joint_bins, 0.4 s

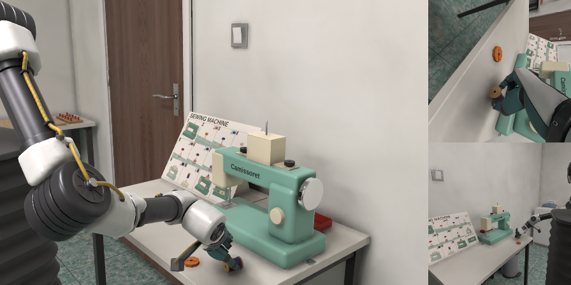R joints -18 40 93 60 -27 -87, 380 -452 21, 51 -40 -76, 52 85 -10, 13, tips 15 26 124, 15 64 125, 6 44 68, -10 40 59, -21 39 54. Torso joints 400. Base. Camera -429 -879 559, 84 49 -24, 51 -86 1

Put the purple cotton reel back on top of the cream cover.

124 128 145 104 123 155 1 128 128 128 128 128 128 128 128 126 128 128 127 128 129 127 128 128 128 128
